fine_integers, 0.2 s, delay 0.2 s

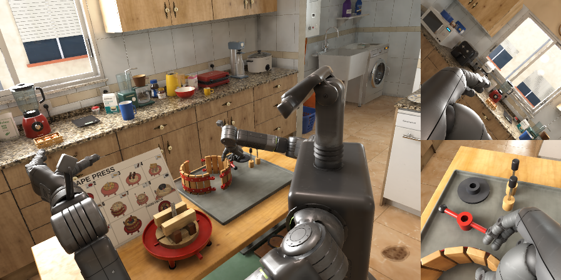R 466 -534 934, 55 -11 -83, -54 -80 -25, 32, tips 15 23 124, 23 71 125, 6 71 125, -10 40 66, -21 39 60. L 543 261 1353, 36 -93 2, -92 -36 -16, 96, tips 15 12 123, 21 -106 124, 4 -106 125, -13 -107 122, -28 -104 102. Base. Camera 13 671 1622, 37 -83 -41, -93 -36 -10
46577,-53382,93416,-27677,9615,-8870,3240,1468,2322,12434,2326,7072,12541,615,7052,12519,-986,4013,6586,-2088,3940,5977,54282,26088,135343,14080,-11407,15941,9600,1504,1196,12309,2111,-10564,12424,397,-10618,12530,-1255,-10691,12154,-2814,-10437,10222,0,0,0

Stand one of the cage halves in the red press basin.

46566,-53448,91061,-27676,9639,-8885,2193,1504,2808,12352,2325,6754,12516,613,6732,12485,-989,4054,6481,-2109,3906,5893,54306,26089,135334,14076,-11415,15948,9600,1501,1194,12310,2112,-10563,12425,397,-10616,12531,-1257,-10691,12154,-2815,-10436,10223,-3,1,-1
